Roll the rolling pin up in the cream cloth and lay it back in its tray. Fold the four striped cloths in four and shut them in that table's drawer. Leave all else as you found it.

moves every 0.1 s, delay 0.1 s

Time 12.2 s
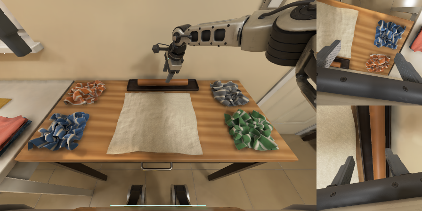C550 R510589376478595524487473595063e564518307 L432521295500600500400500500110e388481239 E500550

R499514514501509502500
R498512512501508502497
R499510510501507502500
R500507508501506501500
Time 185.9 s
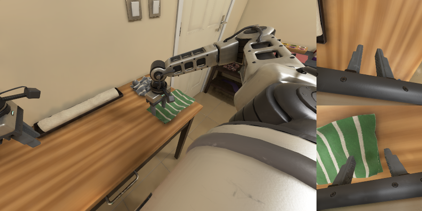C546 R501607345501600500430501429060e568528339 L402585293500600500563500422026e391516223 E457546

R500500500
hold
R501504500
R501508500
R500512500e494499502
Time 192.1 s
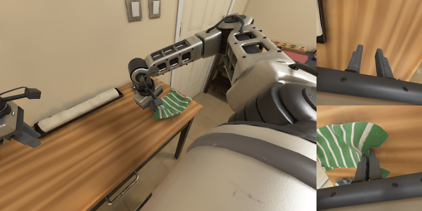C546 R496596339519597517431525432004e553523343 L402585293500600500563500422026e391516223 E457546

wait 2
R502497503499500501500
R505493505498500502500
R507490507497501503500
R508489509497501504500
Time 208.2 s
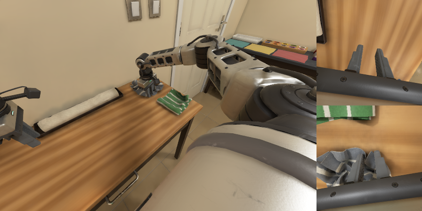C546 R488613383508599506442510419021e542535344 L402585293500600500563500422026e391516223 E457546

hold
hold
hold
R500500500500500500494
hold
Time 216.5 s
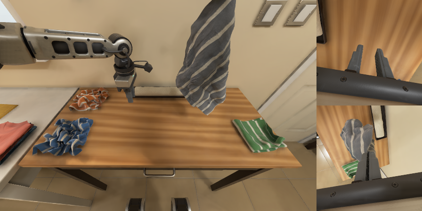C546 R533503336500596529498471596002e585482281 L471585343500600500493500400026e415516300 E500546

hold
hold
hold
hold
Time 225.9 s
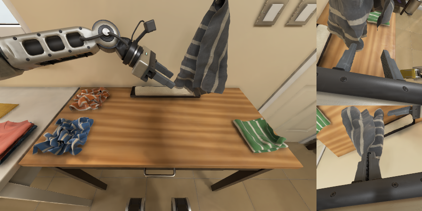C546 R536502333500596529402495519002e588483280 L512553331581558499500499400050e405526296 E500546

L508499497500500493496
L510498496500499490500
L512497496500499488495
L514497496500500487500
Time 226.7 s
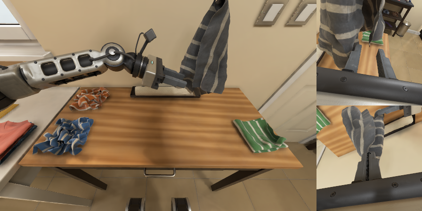C546 R536502333500596529402495519002e588483280 L522552328594533500500499400032e405538296 E500546

L513502500
L513504500
L513505500
L513505500
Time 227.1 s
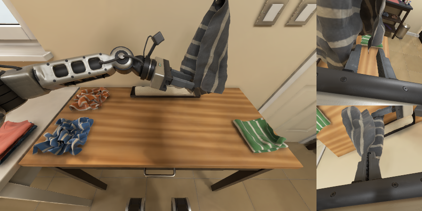C546 R536502333500596529402495519002e588483280 L528553327595532500500499400032e410539298 E500546

L511504500
L508504500
L505503500
hold
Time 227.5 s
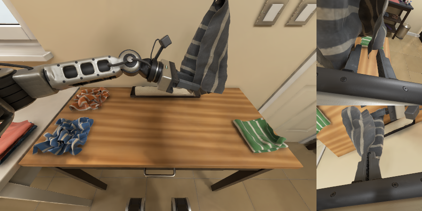C546 R536502333500596529402495519002e588483280 L533555327595532500500499400032e413539300 E500546

L501500500
L500500500500500500489
hold
hold
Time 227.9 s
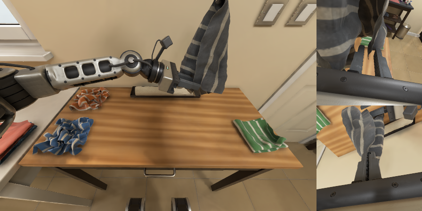C546 R536502333500596529402495519002e588483280 L533555327595532500500499400021e414539300 E500546

hold
L500500500500500500490
hold
L500500500500500500489
hold
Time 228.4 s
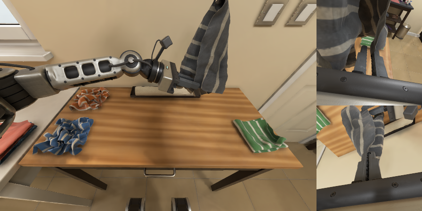C546 R536502333500596529402495519002e588483280 L533555327595532500500499400011e414539300 E500546

hold
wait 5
R502501500499502500500e501497497 L497498501500500502500
R505502499499504501500e503496495 L493497502500500505500
R506502499499505502500e504497494 L489496502500500508500
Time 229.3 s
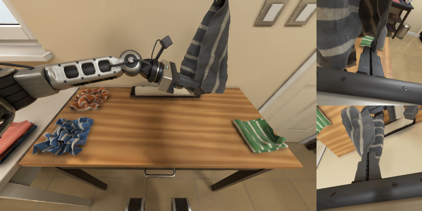C546 R536503333501596528402495521002e588483280 L533555327594533500500499400002e414538300 E500546

R508503499498506502500e504498495 L488496502500500509500
R509503499497507502500e504499497 L486495503500500510500
R509503499497508502500 L485495504500500511500
R510504499497509502500 L483494503500501513500
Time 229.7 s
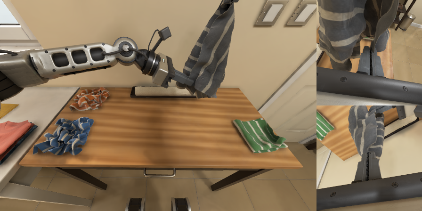C546 R540504332500597525405493530002e590482278 L527553329589545500500499400002e412530300 E500546

R510505499497509502500 L482493503500501513500e499474497
R509505499497509502500 L483493504500500513500
R509505499497510502500 L483493504500500513500
R508505499497510502500 L483492502500500513500
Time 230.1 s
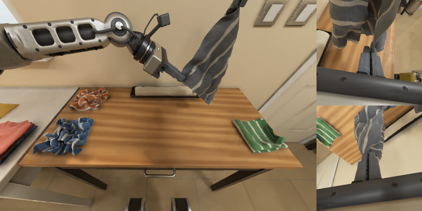C546 R544506332500598521410491543002e592483277 L520550330579562500500500400002e411519299 E500546

R507505499497509502500 L483492502500500513500
R504506499497509501500 L484492502500500513500
R503506499497509501500 L486492502500500512500
R501507499497509501500 L487491502500500511500
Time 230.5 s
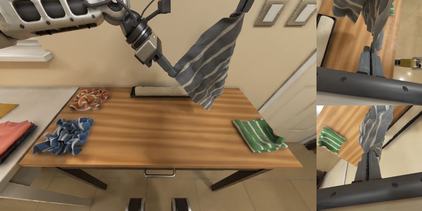C546 R547508332501599516418491556002e594484277 L512546331565576500500500400002e413511297 E500546

R500509500497509501500 L487490501500500511500
R499511500497509501500 L486489501500501512500
R498512500497510501500 L486488501500501513500
R498513501497510501500 L487486501500500513500
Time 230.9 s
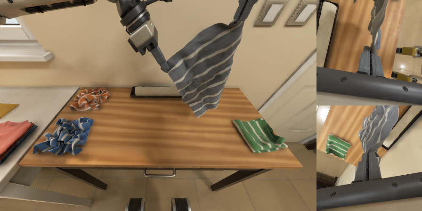C546 R547513331501599511428493569002e594486278 L505541332548588499500500400002e417502296 E500546

R498514501496510501500 L487486501500500512500
R498514501496510501500 L487486501500500512500
R498514501497509500500e498500502 L488486501500500512500
R498514501498509500500 L489486501500500511500
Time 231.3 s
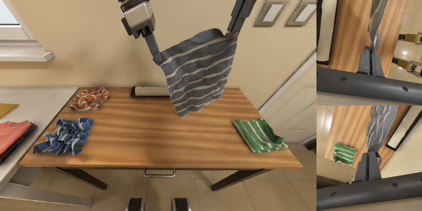C546 R546518332501600505438496579002e594487280 L500536333533594499500500400002e421497295 E500546

R498513501498509501500 L489487500500500510500
R498513501497508501500 L490489500500500510500
R498511501497507500500 L491490501500500509500
R498509501498505500500 L493492501500500507500
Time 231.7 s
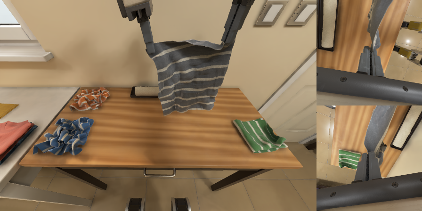C546 R545524332501600501449499586002e593488281 L495530333518598500500500400002e427491294 E500546

R499506501499504500500 L494493500500500505500
R500503500 L497496500
R500501500
hold
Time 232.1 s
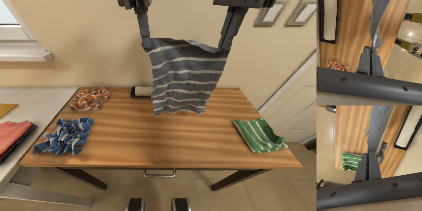C546 R545527333501600499455501589002e593489282 L493527333510600499500499400002e430489293 E500546

hold
hold
hold
hold
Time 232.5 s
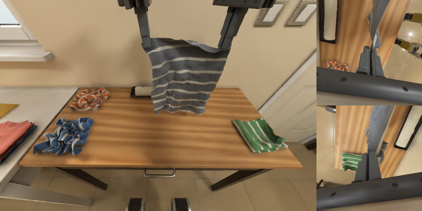C546 R545527333501600499455501589002e593489282 L493527333510600499500499400002e430489293 E500546

hold
hold
hold
hold
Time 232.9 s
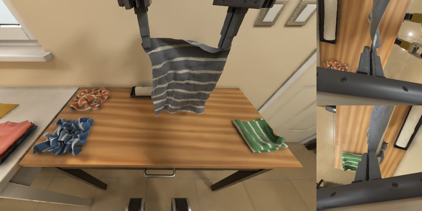C546 R545527333501600499455501589002e593489282 L493527333510600499500499400002e430489293 E500546

hold
hold
R500500500500501500500
R500500500500503500500
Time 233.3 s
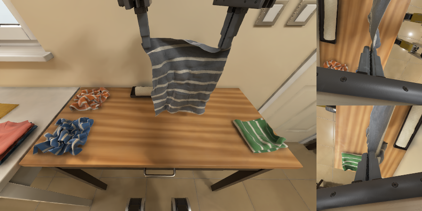C546 R545527333501600499455501589002e593489282 L493527333510600499500499400002e430489293 E500546

R500500500500506500500
R500500500500508500500
R500500500500510500500
R500500500500511500500
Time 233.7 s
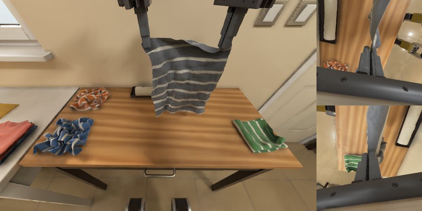C546 R545527333500600499464501593002e593488282 L493527333510600499500499400002e430489293 E500546

R501500500500512500500
R501500500500513499500
R500500500500513499500
R500500500500514500500e498495497
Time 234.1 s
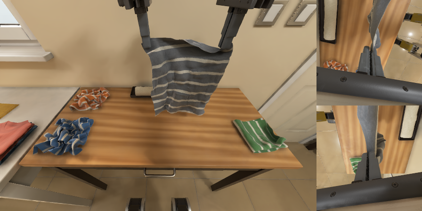C546 R545527333501600499482501598002e593488282 L493527333510600499500499400002e430489293 E500546

R500500500500515500500
R500500500500516500500
R500500500500517500500
R500500500501517500500
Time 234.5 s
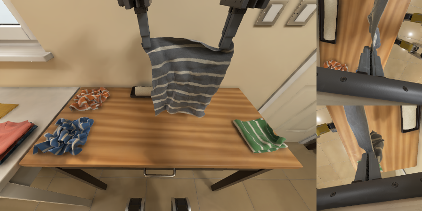C546 R545527333500600499506501600002e592486281 L493527333510600499500499400002e430489293 E500546

R500500500501517499500
R501500500500518499500
R500500500500518500500
R500500500500518500500
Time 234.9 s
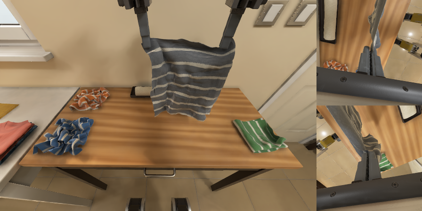C546 R545527333501600499533500595002e592485280 L493527333510600499500499400002e430489293 E500546

R500500500500518500500e497494497
R500500500500517500500
R500500500500517500500
R500500500500518500500
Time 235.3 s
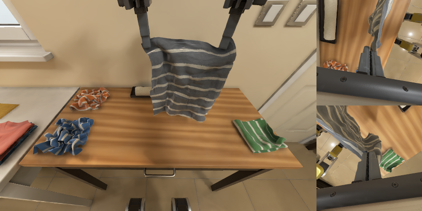C546 R545527333500600499557500582002e591483279 L493527333510600499500499400002e430489293 E500546

R500499500500517500500
R500500500500516500500
R500500500500516500500
R500500500500516499500
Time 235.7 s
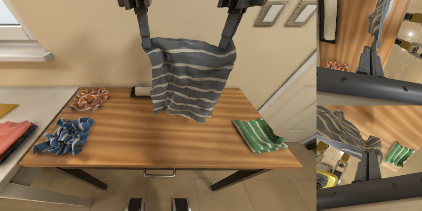C546 R545527333500600499576500565002e590482278 L493527333510600499500499400002e430489293 E500546

R500500500500515499500
R500500500500514500500
R500500500500513500500e498495496
R500500500500512500500
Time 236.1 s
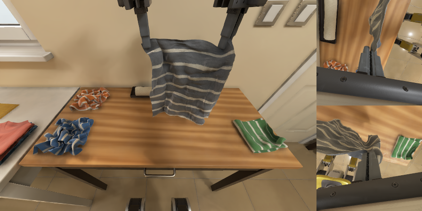C546 R545527333500600499589500545002e589481277 L493527333510600499500499400002e430489293 E500546

R500500500500511500500
R500500500500510500500
R500500500500509500500
R500500500500507500500
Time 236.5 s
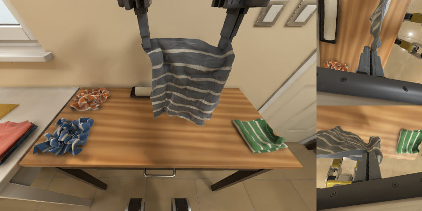C546 R545528333500600499595500530002e588480277 L493527333510600499500499400002e430489293 E500546

R500500500500505500500
R501500500500503500500
hold
R500500500
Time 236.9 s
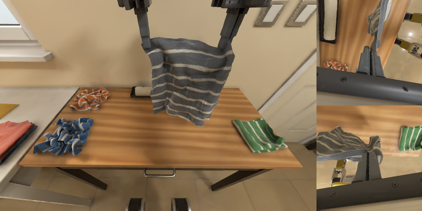C546 R545528333500600499597500524002e588479276 L493527333510600499500499400002e430489293 E500546

hold
hold
hold
hold
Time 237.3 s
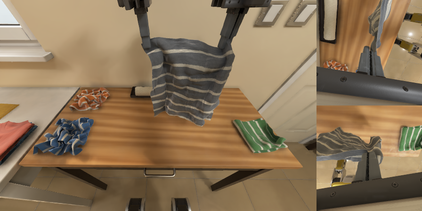C546 R545528333500600499597500524002e588479276 L493527333510600499500499400002e430489293 E500546

hold
hold
hold
hold
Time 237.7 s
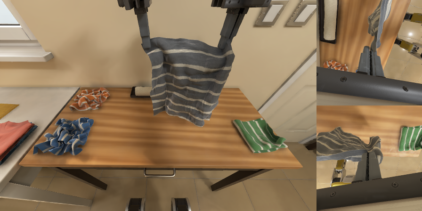C546 R545528333500600499597500524002e588479276 L493527333510600499500499400002e430489293 E500546

hold
hold
hold
hold
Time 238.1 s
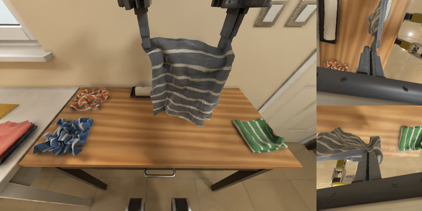C546 R545528333500600499597500524002e588479276 L493527333510600499500499400002e430489293 E500546

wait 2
R502500500
R504500500
R506500500
R507500500
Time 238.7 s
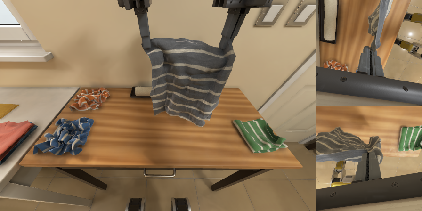C546 R546528333500600499597500524002e589480276 L493527333510599499500499400002e430489293 E500546

R507500500
R500500500500500500500 L500500500
hold
hold
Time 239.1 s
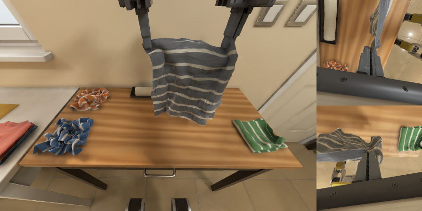C546 R546527333499600499597501524002e590480276 L493527333510599499500499400002e430489293 E500546

hold
hold
hold
hold
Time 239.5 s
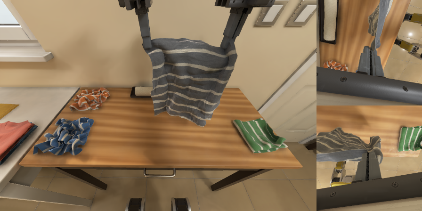C546 R546527333499600499597501524002e590480276 L493527333510599499500499400002e430489293 E500546

hold
hold
hold
hold
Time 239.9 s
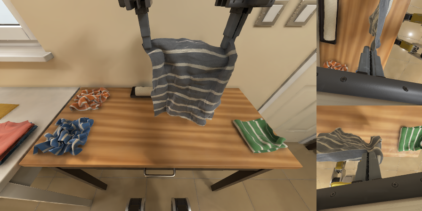C546 R546527333499600499597501524002e590480276 L493527333510599499500499400002e430489293 E500546

hold
R501501501500501499500 L500500501
R505502505501501498500 L503501505501500501500
R509503510502500499500 L507503511502500501500
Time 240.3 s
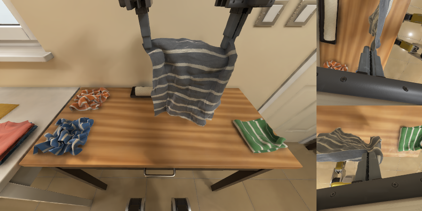C546 R547528333500600499597500524002e590480276 L493527333510599500500500400002e430489293 E500546

R513503515503500499500 L512504516503500502500
R516504520504500499500 L514504519504501503500
R517505522505500500500 L516504522505501503500
R518505523505501500500 L517505523505500503500
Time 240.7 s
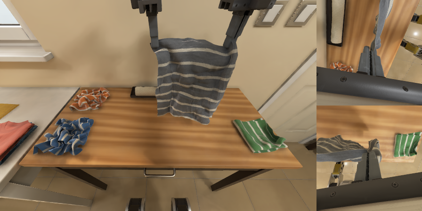C546 R552529340501600504597498524002e590482277 L499529341507600504499504400002e438490295 E500546

R518505524505501499500e505512508 L517506523505500503500
R517507523505500499500 L517507523505500503500
R515507520505500499500 L516507521504500503500
R513507517504500499500 L513508517504500502500
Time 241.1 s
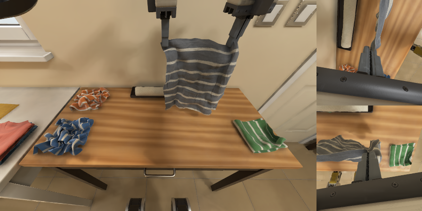C546 R560532350501599512597496523002e592486280 L507532350502599511499511401002e451493297 E500546

R510507512 L509508513503501502500
R506508508502500500500 L506508509
R503511502 L503510502
R501513497500500500500 L501512497
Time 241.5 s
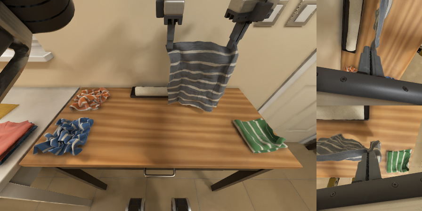C546 R563535355501599515597495523002e593489282 L510535355500599513498513401002e461497297 E500546

R500515493499500500500 L499516493
R500518490498501500500 L499518490499500500500
R500520487e513511498 L500519488498500500500
R500520486498500500500e514512497 L500520486498500500500
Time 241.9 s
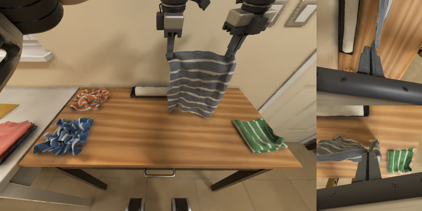C546 R564543352501599514597496523002e597491281 L510543352500599513498513401002e456498299 E500546

R501520485497500500500 L500520485498500500500
R500519484 L500520484497500500500
R500519483498500500500 L500519483497500500500
R500519481497500500500 L500519481497500500500
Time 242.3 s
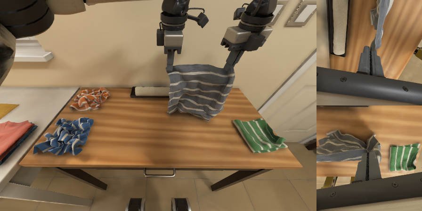C546 R564552345501599511597496523002e602495279 L510552345500600509498509400002e450499300 E500546

R500520479496500500500 L500519478497500500500
R500520476496500500500 L500519476496500500500e491500500
R500519473496500500500e514514493 L500518474496500500500
R501518472495500500500 L500518471495500500500
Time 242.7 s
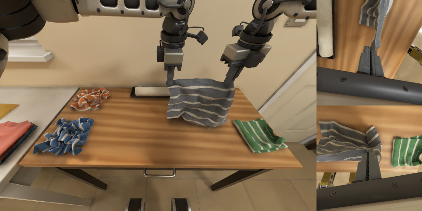C546 R564560335501600505597498523002e607498276 L510560335500600504498504400002e446500301 E500546

R501519471495500500500 L500518470495500500500
R500519471495500500500 L500518471495500500500
R500518471495501500500 L500517471495500500500
R500517471494501500500e511515494 L500517471495500500500
